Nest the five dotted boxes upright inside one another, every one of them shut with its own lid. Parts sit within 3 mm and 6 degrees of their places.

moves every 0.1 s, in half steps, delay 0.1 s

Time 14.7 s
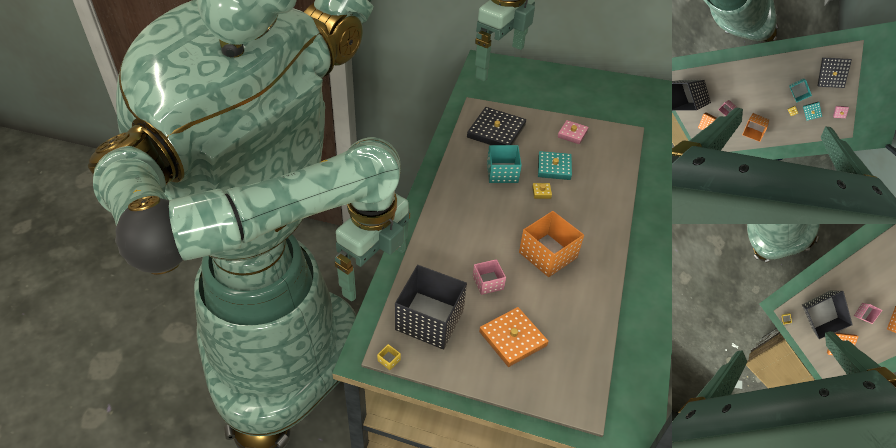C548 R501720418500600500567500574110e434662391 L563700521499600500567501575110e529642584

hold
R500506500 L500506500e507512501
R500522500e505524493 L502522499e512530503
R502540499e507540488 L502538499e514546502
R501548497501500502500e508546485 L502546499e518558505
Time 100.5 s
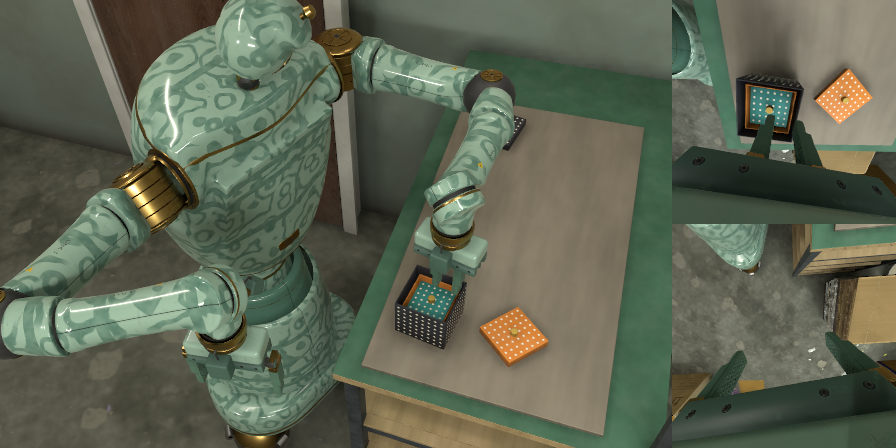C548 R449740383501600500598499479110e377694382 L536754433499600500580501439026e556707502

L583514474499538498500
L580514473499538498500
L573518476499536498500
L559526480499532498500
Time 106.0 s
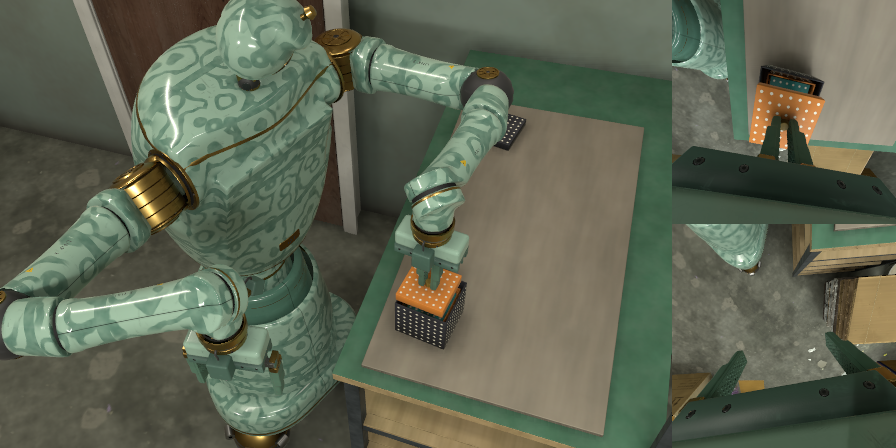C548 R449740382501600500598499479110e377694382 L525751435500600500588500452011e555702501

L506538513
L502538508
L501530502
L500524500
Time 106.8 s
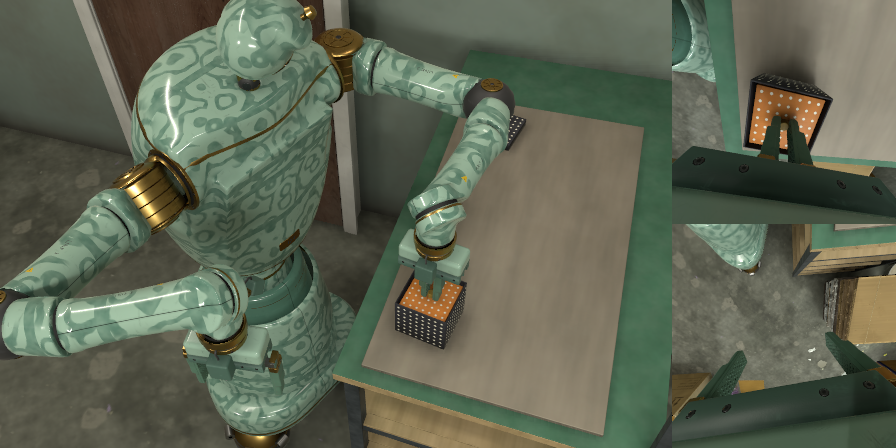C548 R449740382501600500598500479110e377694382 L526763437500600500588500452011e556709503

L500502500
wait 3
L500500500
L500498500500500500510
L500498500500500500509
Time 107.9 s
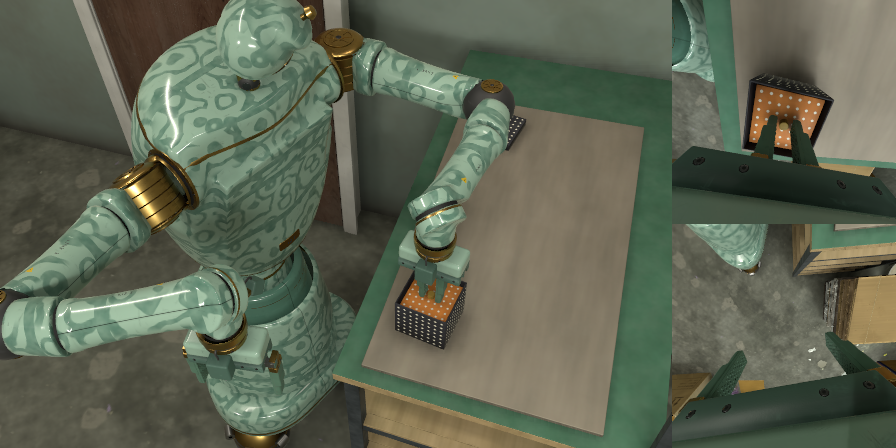C548 R449740383501600500598500479110e377694382 L526763437500600500588500452020e556709503

L503476505
L512458521
L524448540500500500503
L542466564
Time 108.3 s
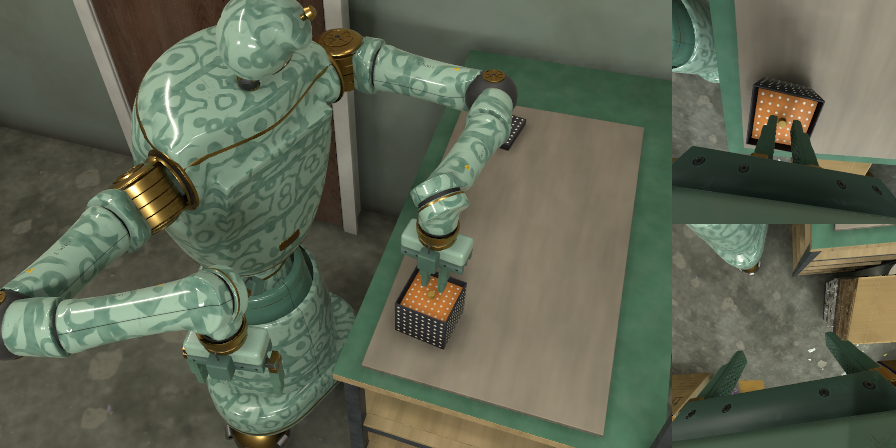C548 R449740382501600500598499479110e377694382 L529755441500600500588500452023e559704508

L556492584e535504587
L562504592502502499500e533516597
L561506595502502499503
L561506595
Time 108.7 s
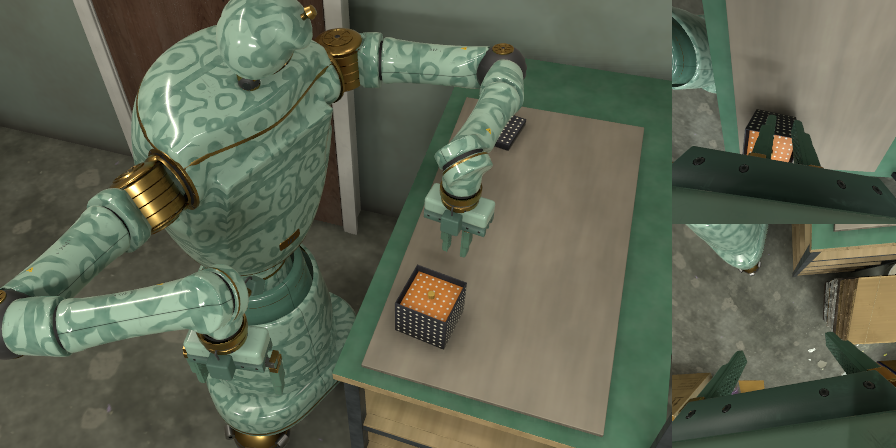C548 R449740383501600500598500479110e377694382 L542754460500600500587500451026e566705529

L561506595
L560508593502502499500
L560508593
L557506597
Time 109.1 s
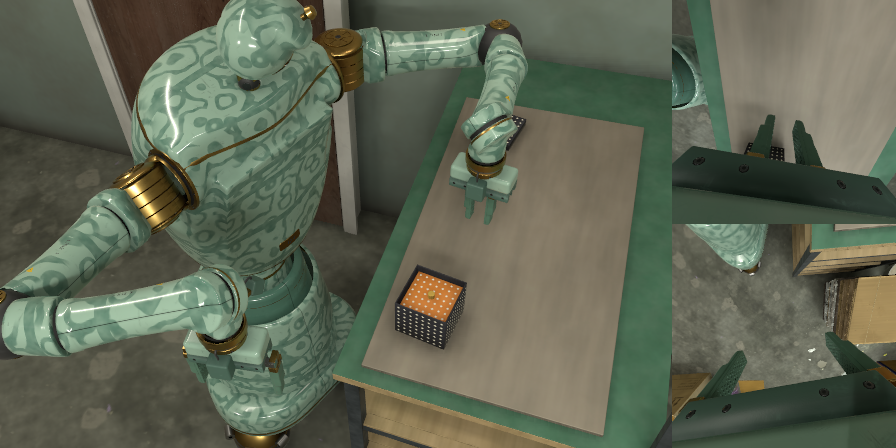C548 R449740383501600500598499479110e377694382 L555756480499600499587500450026e566708552

L554506598
L550506600501500497500
L545506603501502497500
L540506603
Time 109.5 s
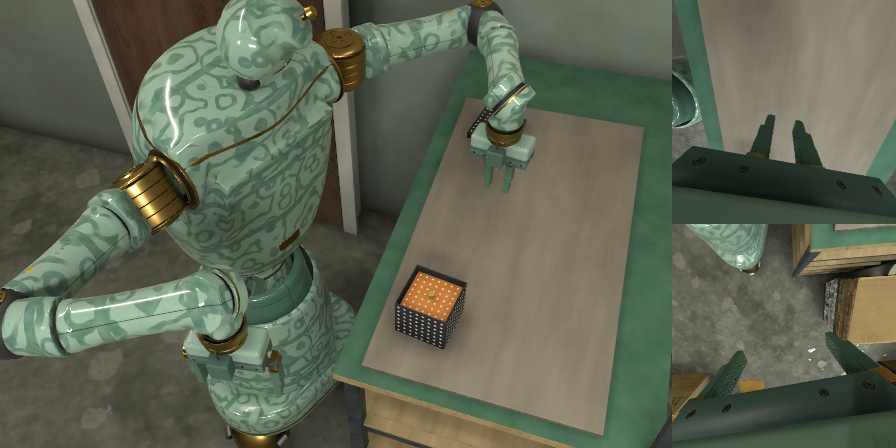C548 R449740383501600500598499479110e377694382 L566757502500600499586500450026e560709575

L538506606
L531506607
L524504606502502499500
L522504609
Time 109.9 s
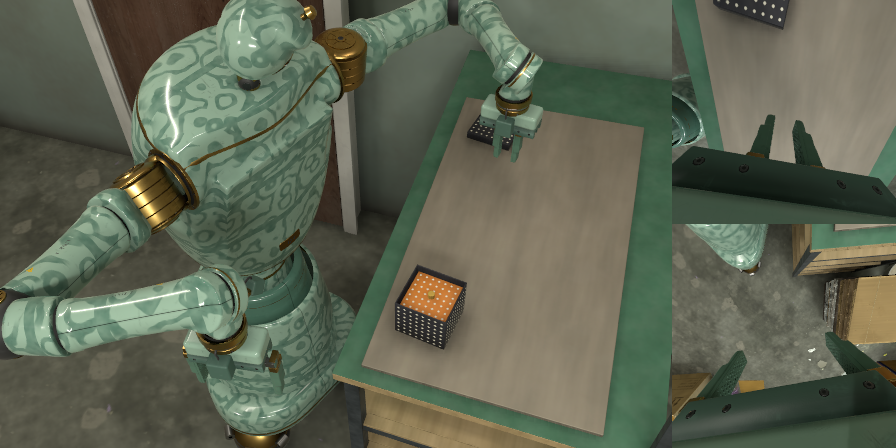C548 R449740383501600500598499479110e377694382 L573759526500600499586500449026e547708594

L516504608
L511506610504500500500
L508506609
L506504606502502499500e429496547
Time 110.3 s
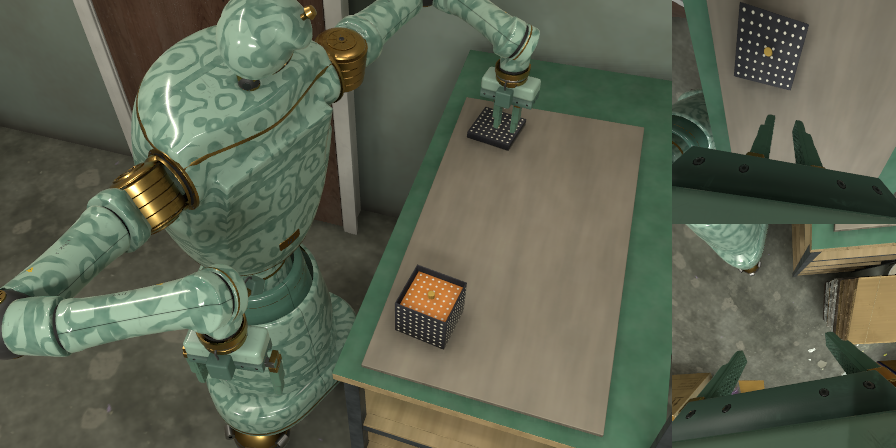C548 R449740383501600500598499479110e377694382 L575760546500600500586500449026e536705605

L503506598e436502537
L501516577e452504525
L502526550
L502526528
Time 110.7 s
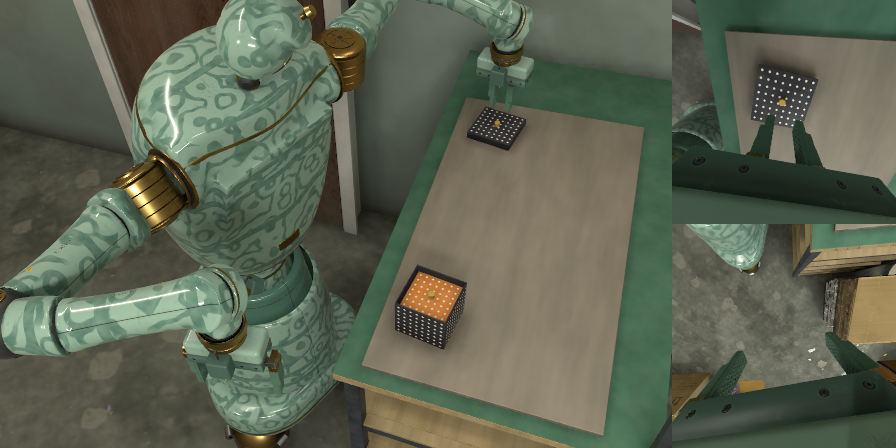C548 R449740383501600500598500479110e377694382 L576764566500600500585500448026e521705613

L501518511
L499510503
hold
hold
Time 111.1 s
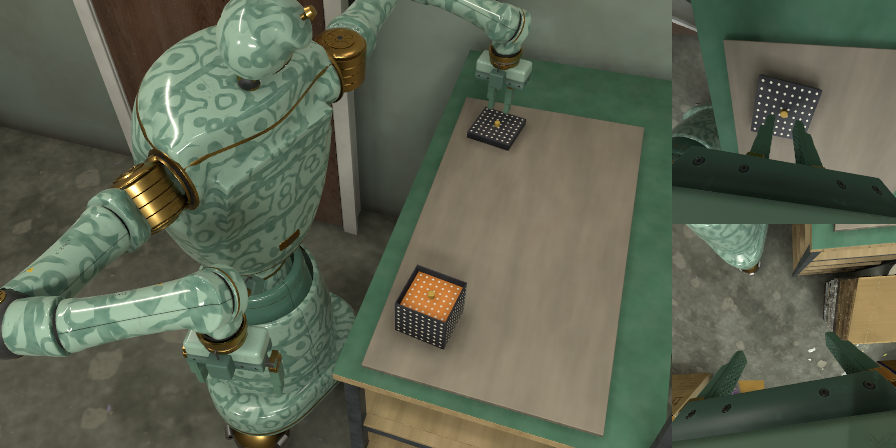C548 R449740383501600500598500479110e377694382 L576766568500600500585500448026e520705614

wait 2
L499506498
L498518496500502500500
L498530496
L499538498
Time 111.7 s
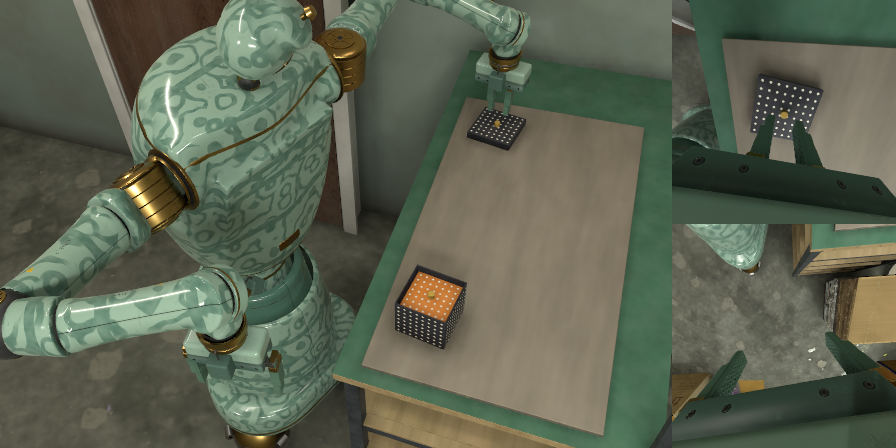C548 R449740383501600500598500479110e377694382 L576768567500600500585500447026e521706614

L500536500
L498528501
L498518501
L500512500
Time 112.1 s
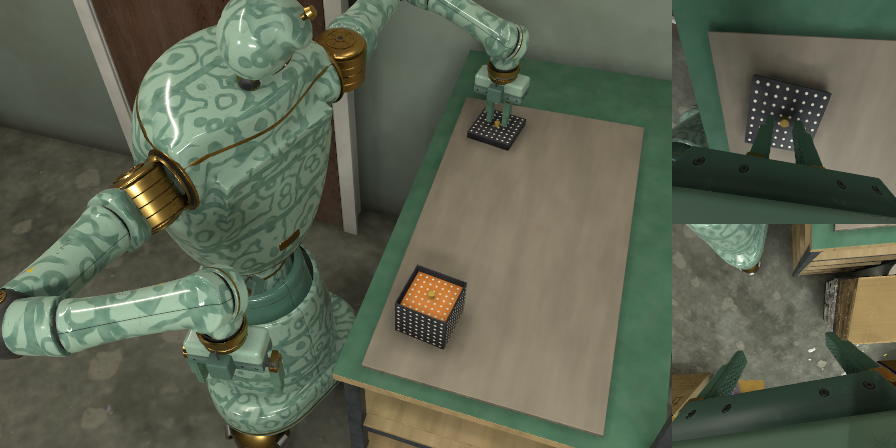C548 R449740383501600500598500479110e377694382 L576777567500600500585500447026e522706613

Le502508499
hold
hold
hold
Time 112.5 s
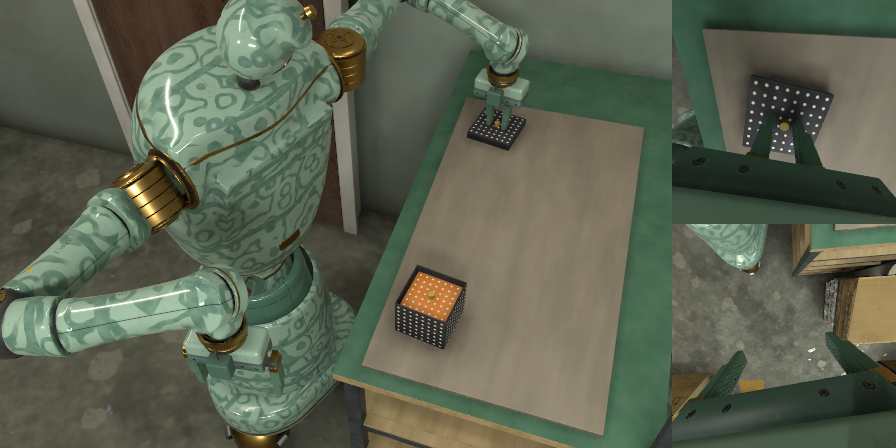C548 R449740383501600500598500479110e377693382 L576778567500600500585500447026e522707613

L500500500500500500481
hold
hold
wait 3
L498486501
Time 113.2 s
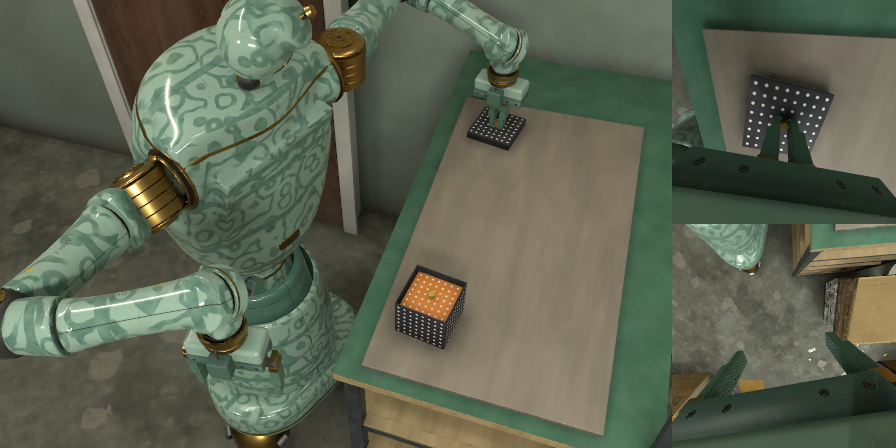C548 R449740383501600500598500479110e377693382 L576778567500600500585500447011e522707613

L498470496
L498454481
L496444460
L496454431
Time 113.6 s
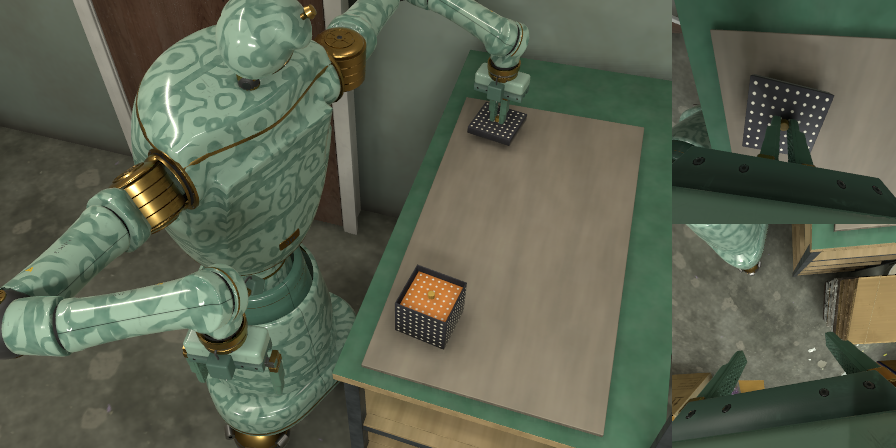C548 R449740383501600500598500479110e377693382 L576770564500600500585500447011e523706612

L497472406
L495482393498498501500
L494484394
L488482397
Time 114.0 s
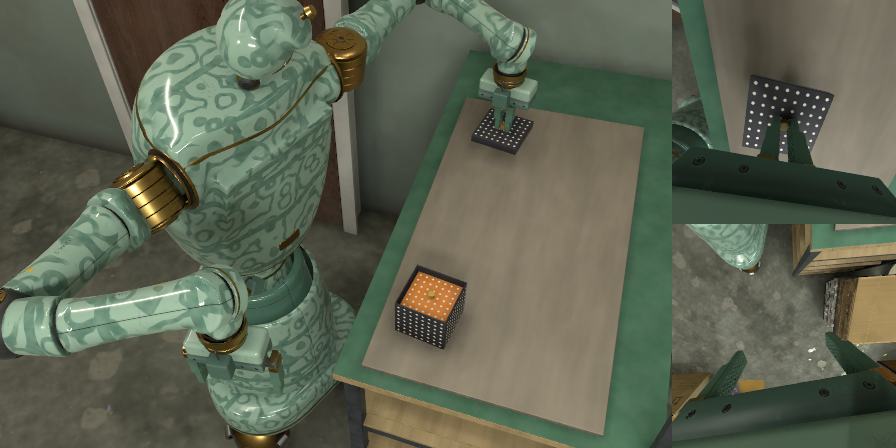C548 R449740383500600500598500479110e377693382 L575764546500600500585500448011e534705606

L486482396
L481482396
L477482398498498501500
L471482398e556500418
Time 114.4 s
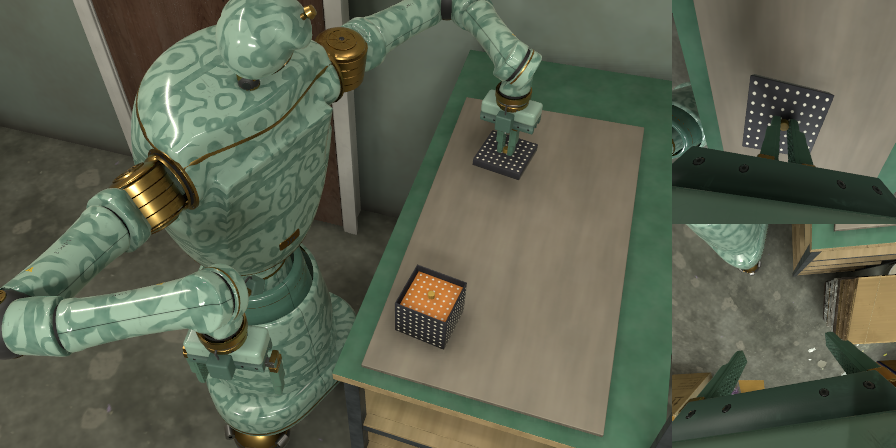C548 R449740383500600500598500479110e377693382 L572761524500600501585500448011e549708592

L468482400e550492418
L464480402
L459482405498498501500
L453482407
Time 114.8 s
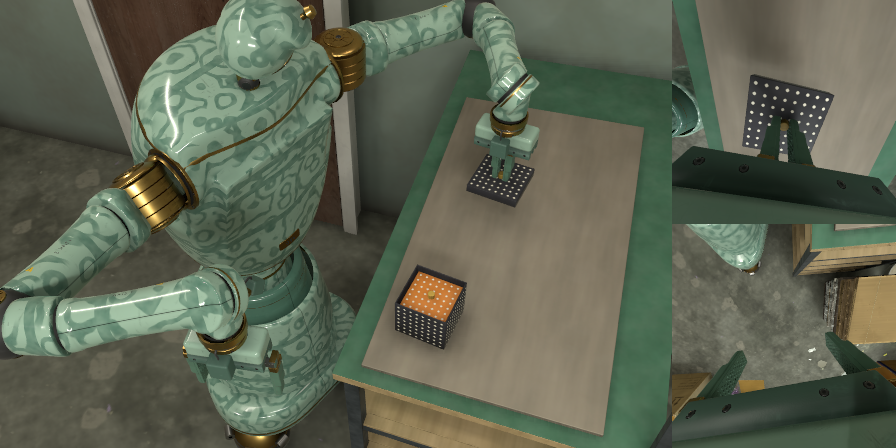C548 R449740383500600500598500479110e377693382 L566757501500600501586500449011e561708573

L450482409
L447482408498500501500
L443482410498498501500
L441482413
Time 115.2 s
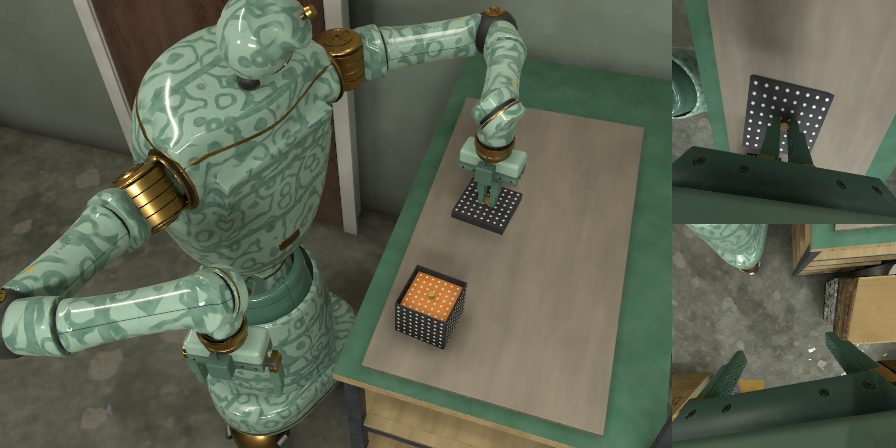C548 R449740383500600500598500479110e377693382 L554753479500600501587500450011e567704546

L441480413
L441482413
L441482415498498501500
L443482414
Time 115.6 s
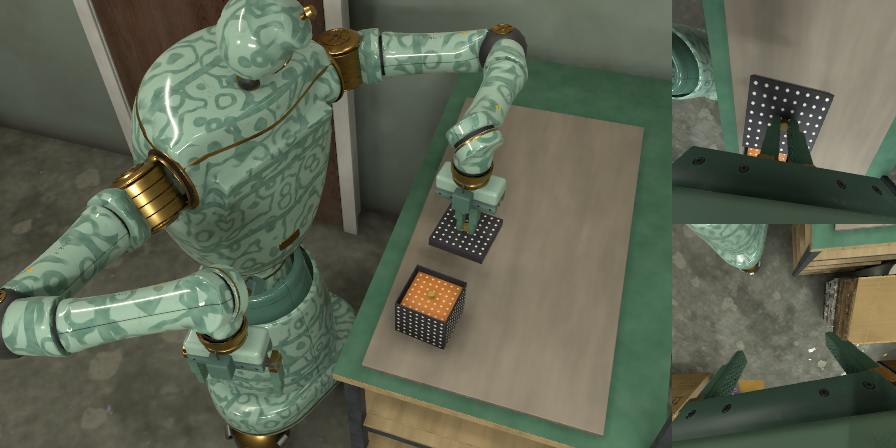C548 R449740383500600500598500479110e377693382 L541749459501600501587500451011e564699524

L442482412
L445482418498500501500
L448486425
L459502442
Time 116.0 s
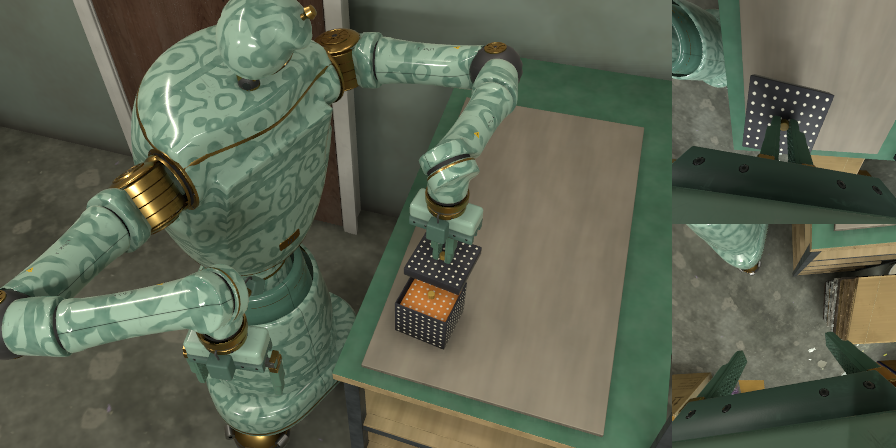C548 R449740382500600500598500479110e377693382 L529745440501600501587500452011e556695504

L474516459498500501500e478520459
L488520479
L497516493
L500510500
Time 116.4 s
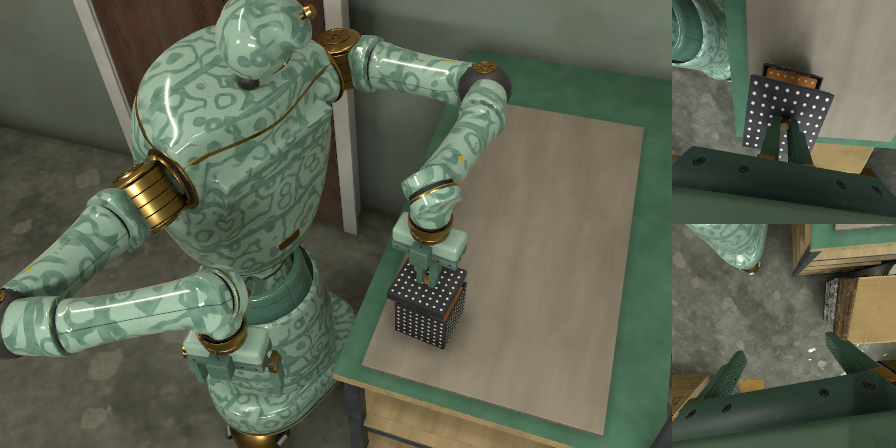C548 R449740382500600500598500479110e377693382 L524748433500600500588500452011e553698499

hold
hold
hold
hold
L502502508
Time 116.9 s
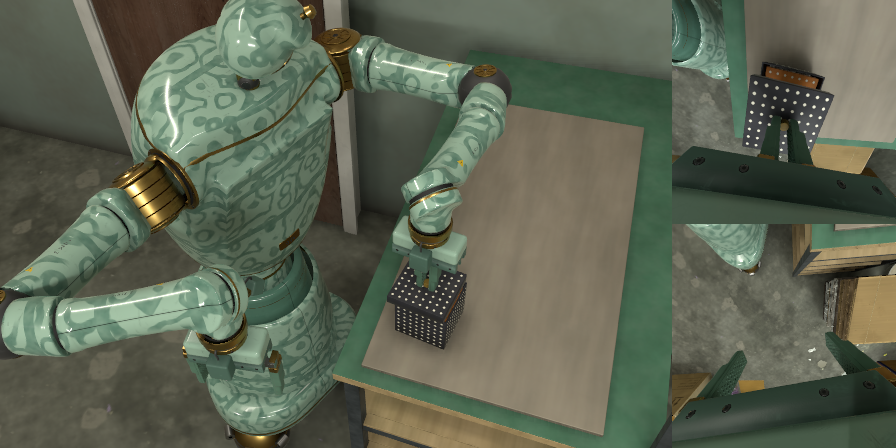C548 R449740383501600500598500479110e377693382 L524749433500600500587500452011e553699499

L508508516502498499500
L512520521
L511530519503500496500
L506530513
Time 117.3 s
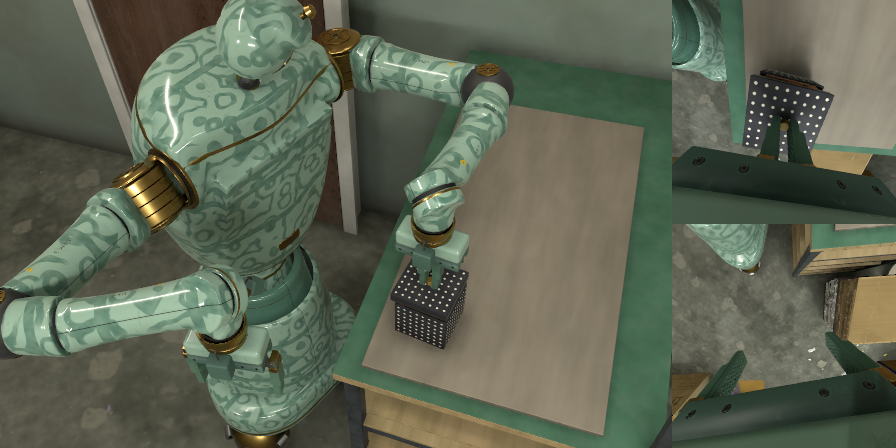C548 R449740383501600500598500479110e377693382 L526754436502600501588499452011e555701501

L501522506
L501520502
L500518500
L500516500
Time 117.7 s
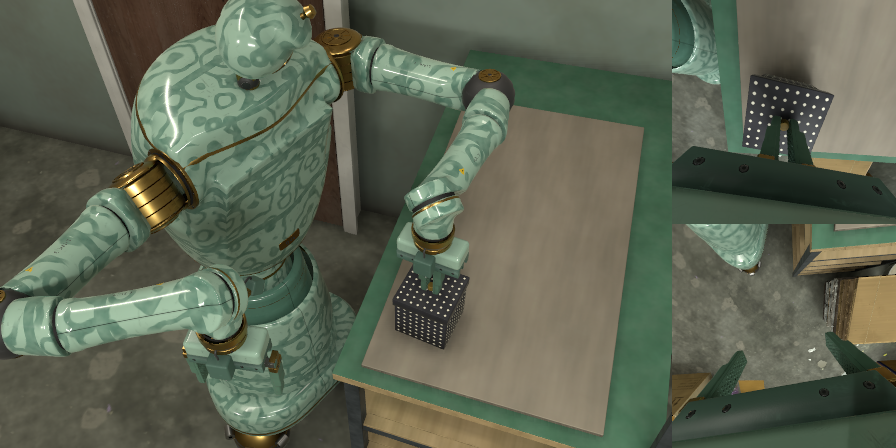C548 R449740383501600500598500479110e377693382 L526758437502600502588499452011e555703502

L498512501
L498506501
hold
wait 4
L500496500500500500510
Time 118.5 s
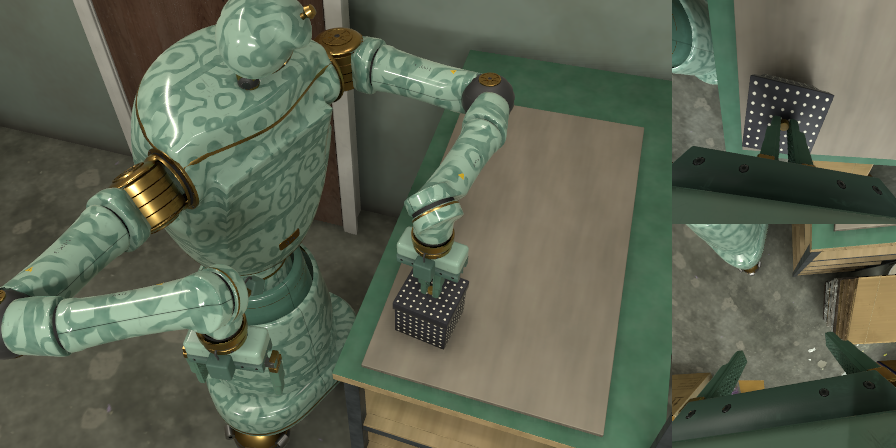C548 R449740383501600500598500479110e377693382 L526760437502600502588499452011e555705502

L500496500500500500509
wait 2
L499498503
L499488503
L497472504500500500513
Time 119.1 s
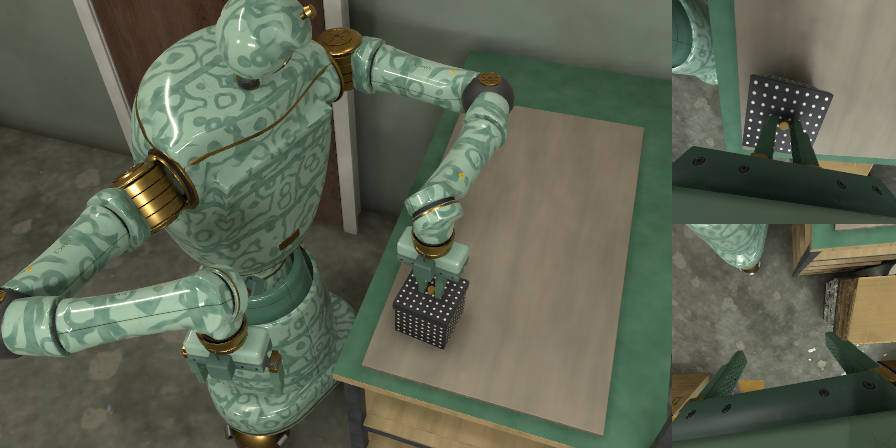C548 R449740383501600500598500479110e377693382 L526759437502600502588499452020e555704502

L495446513
L491422527500500500537
L481414549
L477418567
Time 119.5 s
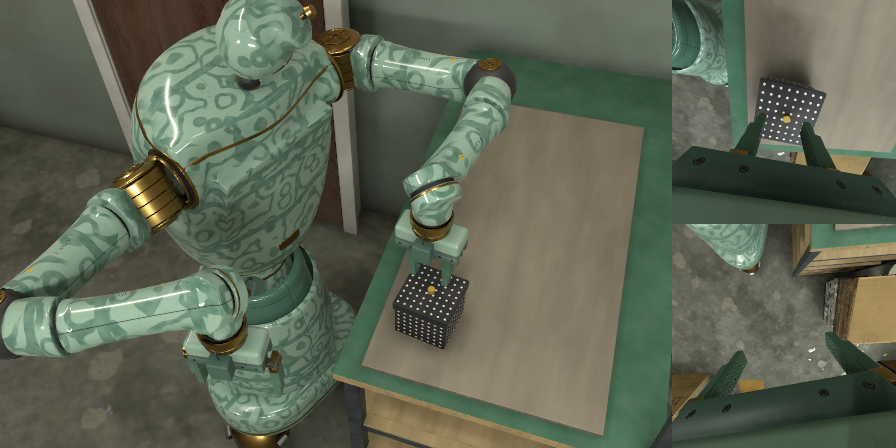C548 R449740382501600500598500479110e377693382 L525746441502600502588499452059e556693506

L478430566500500500500
L482444555
L485460538
L490476525e501484515
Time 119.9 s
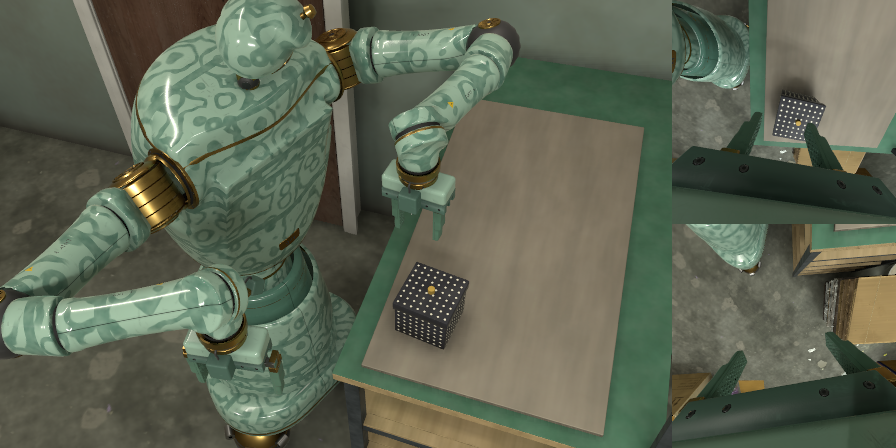C548 R449740383501600500598500479110e377693382 L520732454502600501588499452059e557682515

L496488511e499496503
hold
hold
hold
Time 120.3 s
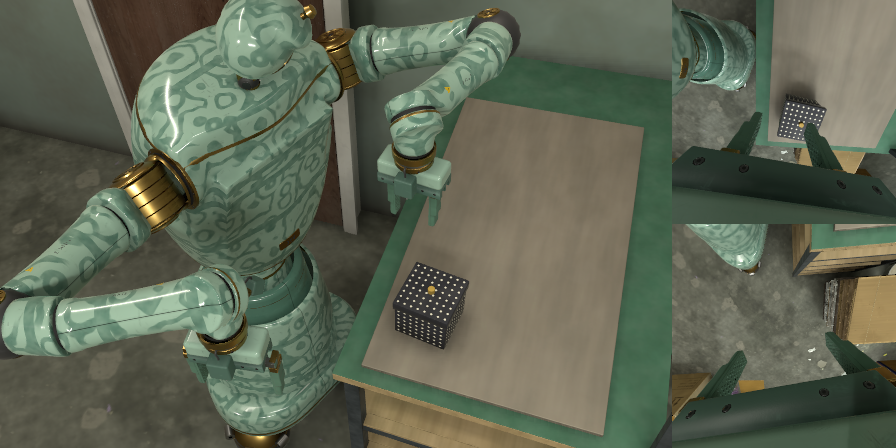C548 R449740383501600500598499479110e377693382 L520730456502600502588499452059e557682515

L499500503
hold
hold
hold
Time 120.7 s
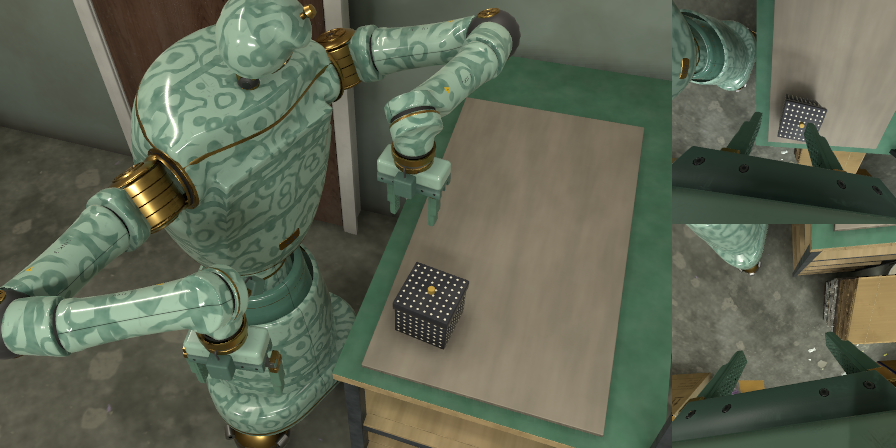C548 R449740383501600500598500479110e377693382 L519730456502600502588499452059e557682516

L500500500
hold
hold
hold
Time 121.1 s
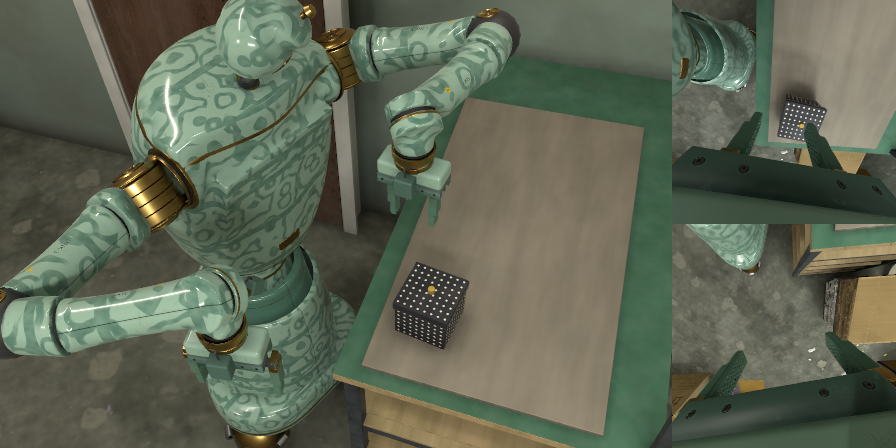C548 R449740383501600500598500479110e377693382 L520730456502600502588499452059e557682516

hold
hold
hold
hold
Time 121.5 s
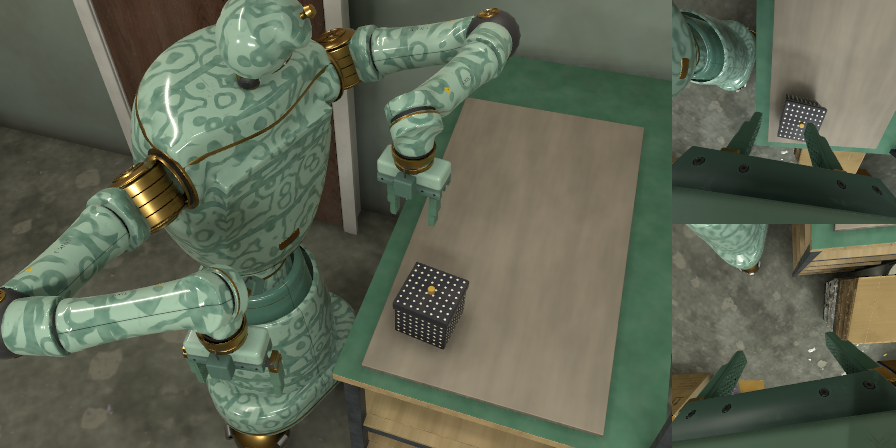C548 R449740383501600500598500479110e377693382 L520730456502600502588499452059e557682516

done
